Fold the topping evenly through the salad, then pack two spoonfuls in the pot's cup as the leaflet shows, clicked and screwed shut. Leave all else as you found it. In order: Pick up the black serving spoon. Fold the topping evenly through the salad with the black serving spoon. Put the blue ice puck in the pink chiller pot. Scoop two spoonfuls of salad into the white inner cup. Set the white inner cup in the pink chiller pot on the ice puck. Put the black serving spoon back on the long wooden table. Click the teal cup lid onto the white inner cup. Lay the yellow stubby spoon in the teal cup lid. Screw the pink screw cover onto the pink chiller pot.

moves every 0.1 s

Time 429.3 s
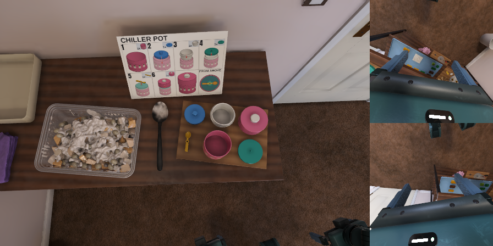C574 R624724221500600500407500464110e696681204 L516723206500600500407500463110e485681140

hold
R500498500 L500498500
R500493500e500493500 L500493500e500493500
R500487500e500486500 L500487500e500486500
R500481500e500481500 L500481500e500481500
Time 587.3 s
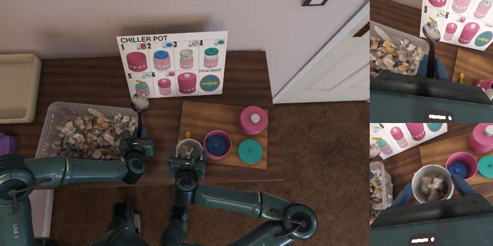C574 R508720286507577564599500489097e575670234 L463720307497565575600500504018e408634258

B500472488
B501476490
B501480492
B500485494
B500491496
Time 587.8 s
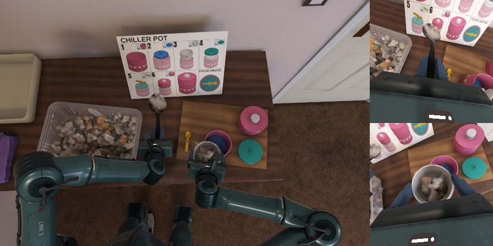C574 R523720284509577563599500486097e589670229 L478721306499566576600500501018e423634259

hold
hold
hold
hold
hold
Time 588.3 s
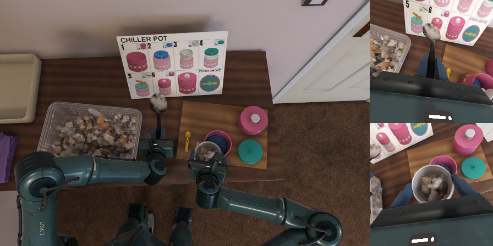C574 R523720284509577563599500486097e590670229 L478721306499566576600500501018e423634259

hold
hold
R507501509
R515503518
R521504524
R522505526
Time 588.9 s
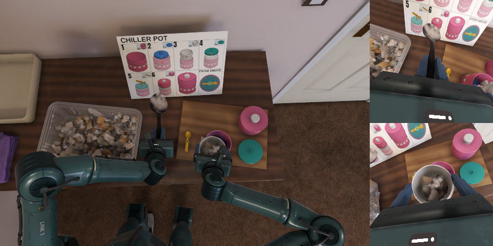C574 R529721291509577563599500486098e592672226 L478721306499566576600500501018e424634259

R519510523
R514515518
R508520509
R502522502
R500521500e499504503
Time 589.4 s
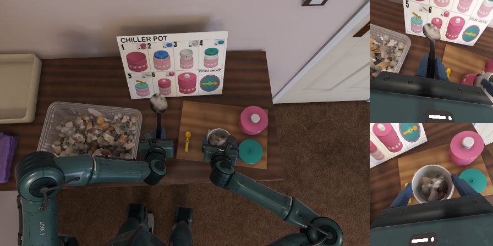C574 R535730299509577563599500486098e593676225 L478721306499566576600500501018e424634259

R499518500
R500514500
R500511499
R500506499
hold
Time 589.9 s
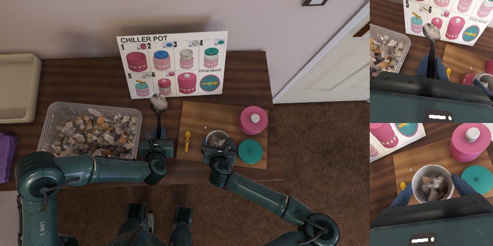C574 R535737299510577564599500486098e592678226 L478720306499566576600500501018e424634259

hold
hold
hold
hold
hold
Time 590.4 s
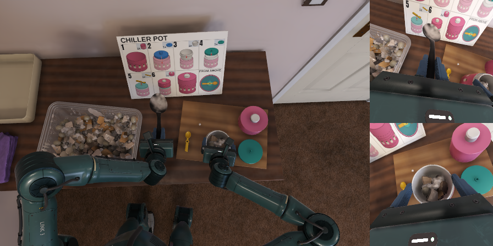C574 R535737299509577564599500486098e593678226 L478721306499566576600500501018e424634259

hold
hold
R499501500500500500512 L500507498500499500500
R499500500 L500516496
R500492500 L501527497500499500500e505523515
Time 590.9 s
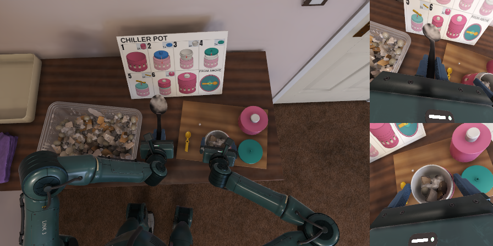C574 R535737299510576564599500486106e592678226 L478723306499566575600500502018e425635261

R500483500 L500535499e503532520
R500475500 L500537500e501537521
R500471500 L500533500e496539520
R500474500 L500526500e493534516
R500482500 L500518500
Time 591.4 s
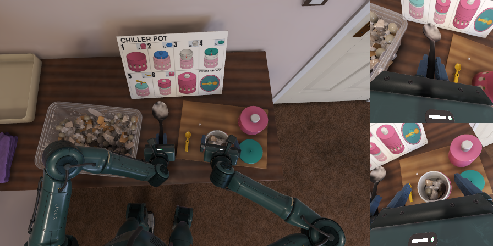C574 R535725299509577564599500486109e593674224 L478742305498566575600500503018e425655271

R500491500 L500509500
hold
hold
R500500500
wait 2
L500507500500500500509
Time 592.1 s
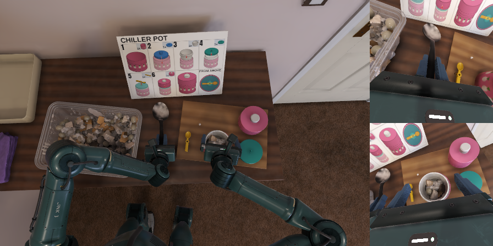C574 R535722299509577564599500486109e593673224 L478744305498566575600500502018e425657272

L500515499
L500519498e501520505
L500519497e496525507
L500520495500500500509
L500521495
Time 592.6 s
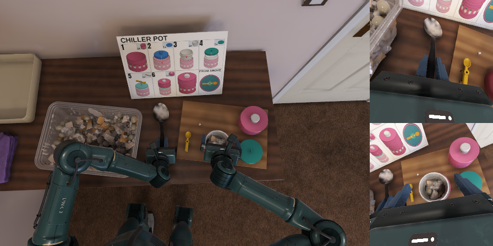C574 R535722299509577564599500486109e593673224 L478754304498566575600500503019e425667274

L501518496
L501514498
L500508499
L500503499
hold
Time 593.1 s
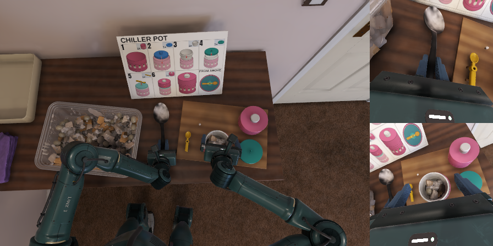C574 R535722298509577564599500486109e593673224 L478760303498566575600500503019e427672275

hold
L500500500
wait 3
R506497499497496499460 L500500500500500500519
R513495498493491496460 L500498500
R521493497488486493460 L500489500
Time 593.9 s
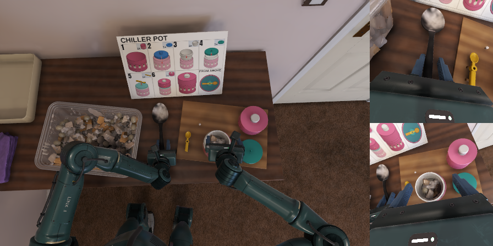C574 R538721298508579560600496492101e594673221 L478759303498566575600500503032e427672275

R527491496484482491460 L499479500
R534492494481476490460 L499467499
R540496493478471490460 L500458499e488469496
R543507493476467491460 L500454499500502500500e487465493
R543518492475464493465 L500454499500504500540e483465492
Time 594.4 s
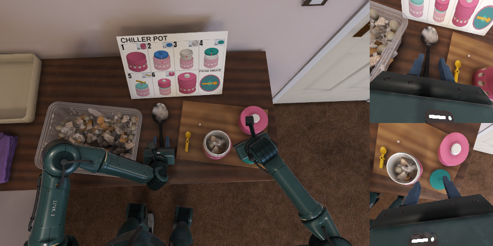C574 R557720295501596529590486542056e596671215 L478741302499566575600500501038e421658273

R539527492478466495500 L500462496500516498540e468470493
R532532494482472497500 L500473490500531496540e449476493
R520538496488482498500 L499486484502541494540e436489493
R509540499495492499500 L500495480503545493540e428508493
R503534500 L500500479505542493540e425531494
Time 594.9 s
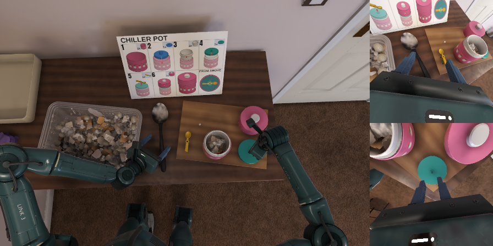C574 R572740292500600500563501578030e595674221 L478727295552560561579493440081e393649269

R500522501 L500501481506535493534e423560492
R500515501 L499501483507531492500e430572485
R500509500 L496500485509529491500e443561477
L496499485510529491500e462540477
L497500487508524492500e476521483
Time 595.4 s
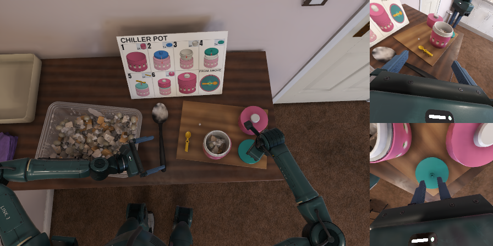C574 R572746292500600500563500578030e594676221 L477727286586542529533498406110e361678260

L498500491505517494500e488508491
L499500495503510497500
R500500500 L500500498
hold
hold
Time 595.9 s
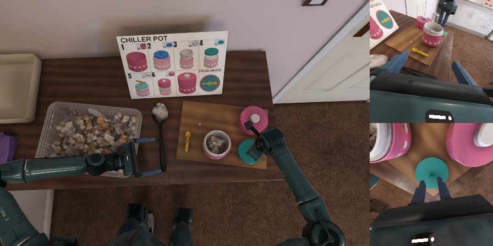C574 R572746292500600500563500578030e594676221 L476727284590538520521500402110e358680258

R501508500 L500500500
R502515500
R502518500
R502518500
R501517500
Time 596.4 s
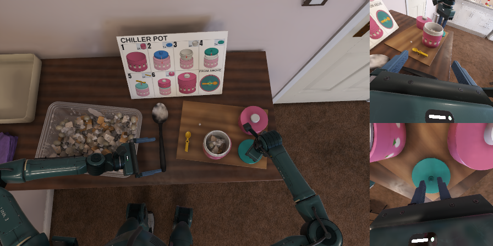C574 R573754292500600500563500578030e594678222 L476727284590538520522500402110e358680258

R500514499
R500508499
hold
hold
R500500500500500500470
hold
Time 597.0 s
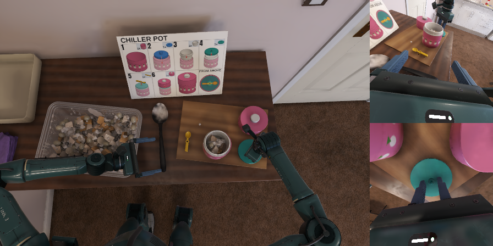C574 R573757291500600500563500578025e594680223 L476727284590538520522500402110e358680258

hold
hold
hold
hold
hold
hold
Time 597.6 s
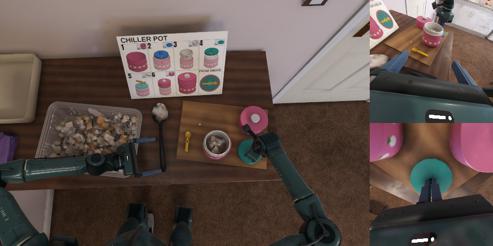C574 R573757291500600500563500578005e594680223 L476727284590538520522500402110e358680258

R500488500
R500474500
R500461500
R499453500
R498448500e500484497
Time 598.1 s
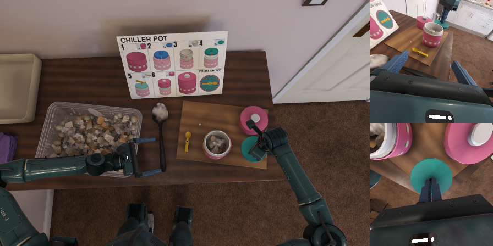C574 R572739292500600501563500578005e595676220 L476727284590538520522500402110e358680258

R494450499e499482498
R477465497
R460483495
R452495495499499499500
R453500495
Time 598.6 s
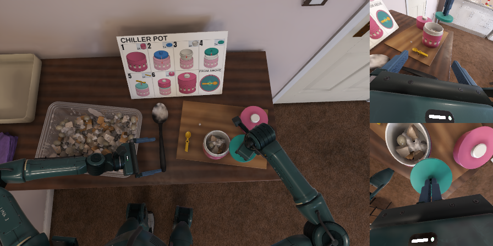C574 R558726290501600500563499578005e593670224 L476727284590538520522500402110e358680258

R462501496
R474501497
R486501499
hold
hold
hold
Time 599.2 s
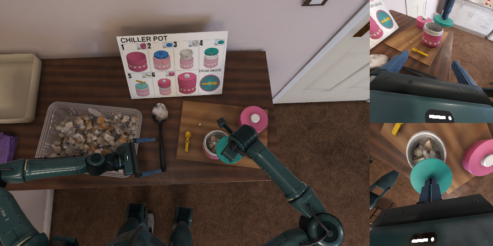C574 R545726289500600500563500578005e590669229 L476727284590538520522500402110e358680258

hold
R492502506
R483504513
R477505517
R477506517e484497522
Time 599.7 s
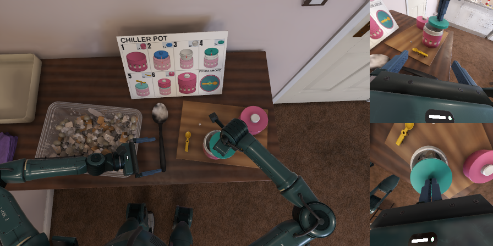C574 R538728295501600500562500578005e586668235 L476727284590538520522500402110e358680258

R485509512e488497515
R493511505e495502507
R498510502e499504502
R500509500
R500508500
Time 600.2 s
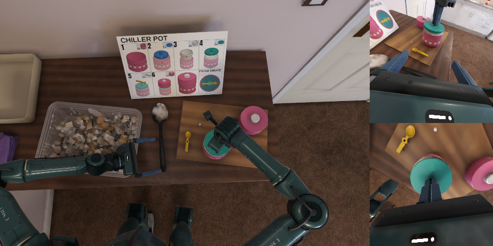C574 R535733297500600500562500578005e582669240 L476727284590538520522500402110e358680258

R500508500
R500508500
R500511500
R500512500
hold
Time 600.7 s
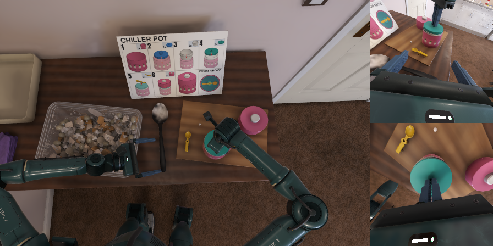C574 R535734297500600501563499578005e582670240 L476726283590538520522500402110e358680258

hold
hold
R500506500
R501502501
R502500501
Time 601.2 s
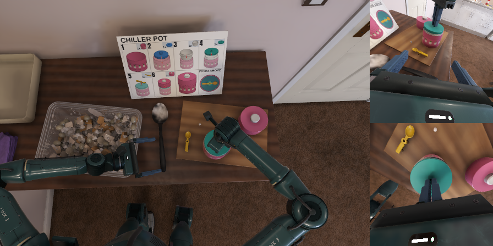C574 R535734297500600500562500578005e582670240 L476727284590538520522500402110e358680258

R503499500500500500510
R502499499500500500509
hold
hold
R500498500500500500514
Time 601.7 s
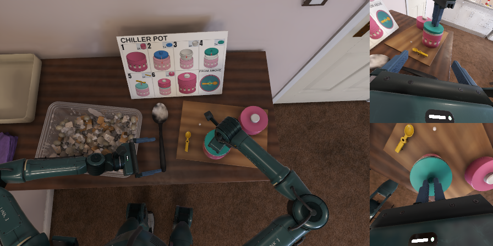C574 R535734297500600500562500578014e583670240 L476726284590538520522500402110e358679258

R500489500
R499480500500502500500
R491479501500510500500
R480484502500519500500
R469491504500529500500
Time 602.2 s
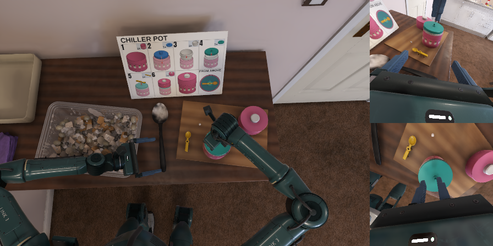C574 R529725298500600500577500564028e581666241 L476727284590538520522500402110e358680258

R460497506500537500500e476490522
R455500507500542500500e470489525
R455502507500543500500
R462514505500536500500
R473528504500526500500
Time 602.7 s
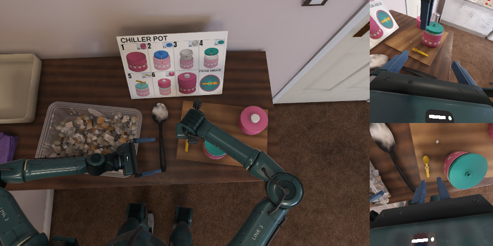C574 R508727301501600500600499502028e566663254 L476727284590538520522500402110e358680258

R486537503500515501500
R495540501
R500533500
R500523500
R500512500
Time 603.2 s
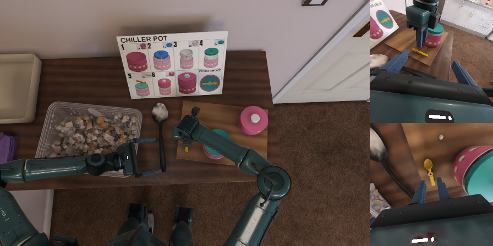C574 R505745302500600500599500489028e563671257 L476727284590538520522500402110e358680258

hold
hold
hold
R499509501
R499518502499501500500
R499522501
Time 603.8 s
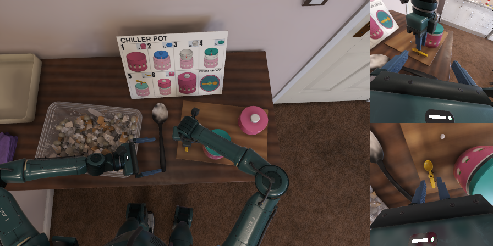C574 R505749302500600499599500489028e562673258 L476726284590538520522500402110e358680258

R499520501
R500517500
R500515500
R500509500
hold
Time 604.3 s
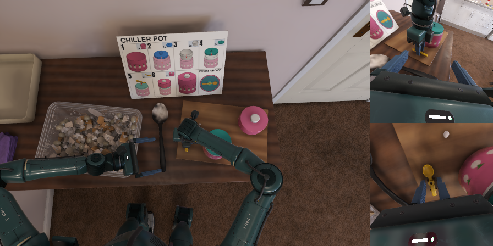C574 R504758302500600499599500489028e560678259 L476727284590538520522500402110e358680258

hold
R500500500500500500472
hold
hold
hold
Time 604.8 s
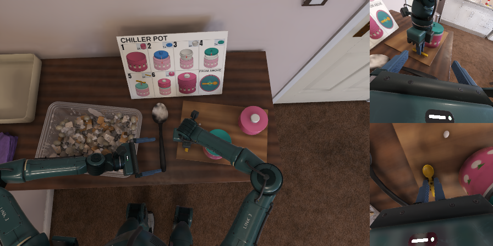C574 R504758302500600499599500489014e560678259 L476727284590538520522500402110e358680258

hold
hold
R500489500e499490500
R500478500e502486498
R500466500e504482496
R500459500
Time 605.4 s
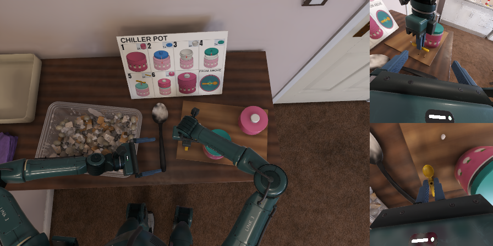C574 R504750302500600499599500489014e561673258 L476727284590538520522500402110e358679258

R500454500
R503455499500500500500
R515462497
R528471495
R539485494500500500500
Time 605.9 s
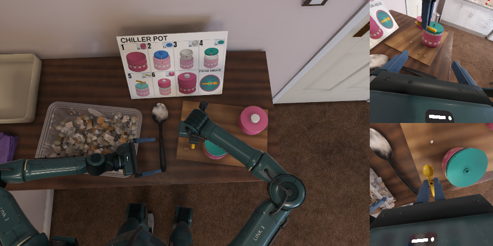C574 R513727301500600500599500489014e567663253 L476727284590538520522500402110e358680258

R544496493
R544502493
R540502493
R531501495
R522500497e510499488
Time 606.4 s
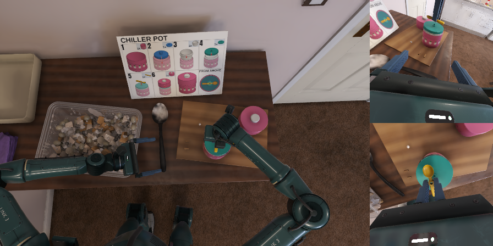C574 R533727297500600500599500488014e581665241 L476727284590538520522500402110e358680258

R511500498
R503500499
hold
hold
R499506502
R498512503
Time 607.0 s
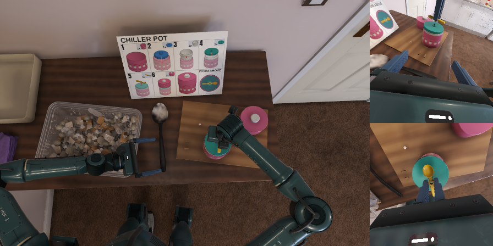C574 R535728297500600500599500488014e582665239 L476727284590538520522500402110e358680258

R498512502
R499509501
R500508501
R500508500
R500508500
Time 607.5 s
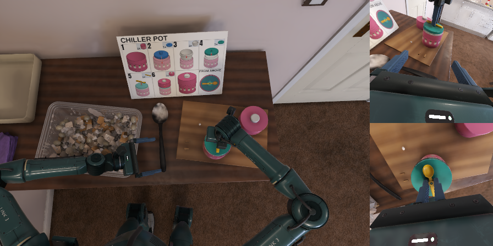C574 R535733298500600500599500489014e582667240 L476727284590538520522500402110e358679258

R500510500
R500511500
hold
hold
R500508500500500500520
R500507500
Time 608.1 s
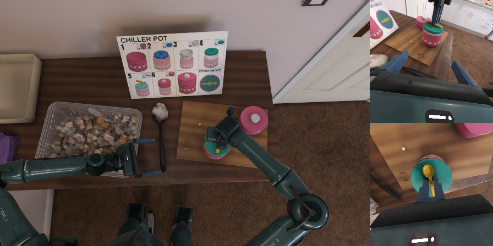C574 R535734298500600500599500489017e582668240 L476727283590538520522500402110e358680258

R500503501
R500496500
R500488500
R502480501500499500524
R511478507500493500500
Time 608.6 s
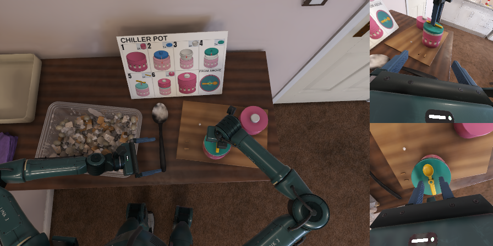C574 R535730298500600500599500489043e582666240 L476727284590538520522500402110e358679258

R523482515500485500500
R535489524500477500500
R545496530500472500500
R549499533500469500500
R550500534500468500500e490503513
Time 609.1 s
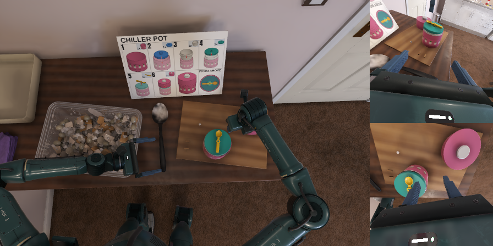C574 R555725311500600500595500532058e581667241 L476727284590538520522500402110e358680258

R549500534501468499500e486502516
R547503532501469499500 L502500501
R535517523501477499500 L511500502
R520531514501487499500 L522500505
R509532507501494499500 L536499508e527515520
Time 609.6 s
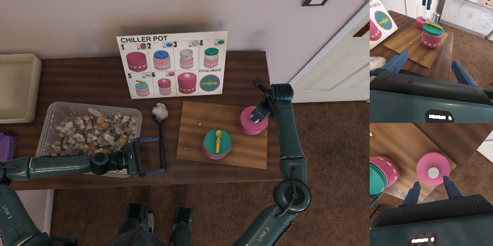C574 R576732324500600500570500571058e574673249 L481726285590538520521500402110e362681261

R503525503 L546499510e538519524
R501513501500500500500 L552499511e543522523
R500504500 L555500512e549521521
L554505512e551520517
L549513511
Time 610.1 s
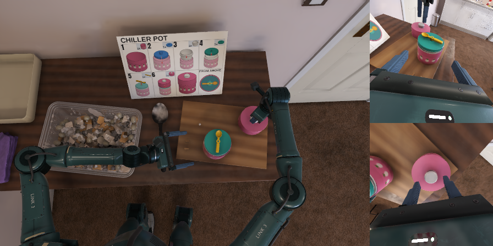C574 R576738325500600500569500572058e573676250 L509727291590538520522500402110e386691273

L532526507
L514536503500500500500
L503534501e505533492
L500524500e501526492
L500513500
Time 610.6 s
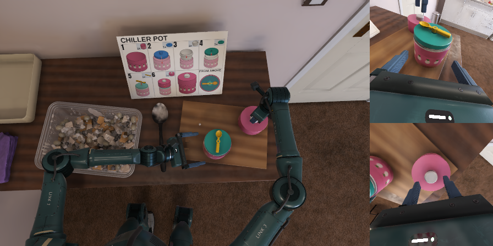C574 R576738325500600500569500572058e573676250 L518741293590538520521500402110e396706272

L500504501
hold
hold
hold
hold
R500510500 L508508502
